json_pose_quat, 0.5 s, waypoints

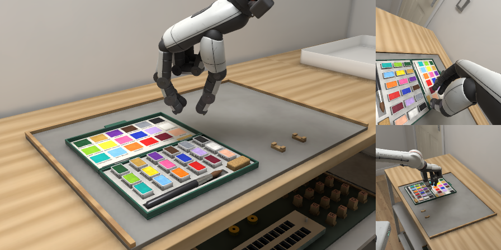R 453 336 99, 12 0 -99, 45 89 5, 21, tips 22 45 177, 34 88 178, 9 87 178, -14 57 94, -30 55 85. Base. Camera -175 458 339, 90 -17 -41, -19 -98 -1
{"arm": {"position": [0.453, 0.336, 0.099], "rotation": [0.059, 0.231, 0.971, 0.012], "gripper": 0.021, "thumb": [0.022, 0.045, 0.177], "index": [0.034, 0.088, 0.178], "middle": [0.009, 0.087, 0.178], "ring": [-0.014, 0.057, 0.094], "little": [-0.030, 0.055, 0.085]}, "base": [0.000, 0.000, 0.000]}

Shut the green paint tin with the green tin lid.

{"arm": {"position": [0.450, 0.356, 0.117], "rotation": [-0.012, 0.494, 0.869, -0.031], "thumb": [0.022, 0.044, 0.177], "ring": [-0.014, 0.058, 0.093]}}
